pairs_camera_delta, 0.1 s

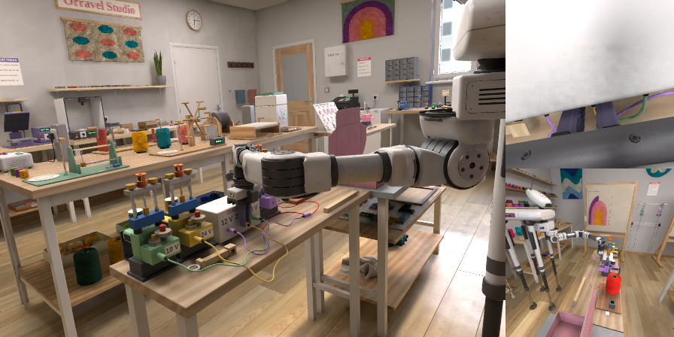R -24 172 1102, 2 97 25, 66 -20 72, 13. Camera 445, -7 -98 -21

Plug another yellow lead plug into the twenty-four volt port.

position x=+0 y=+0 z=-1 rotation rx=-0.1 ry=+0.0 rz=-0.1 grip=+12
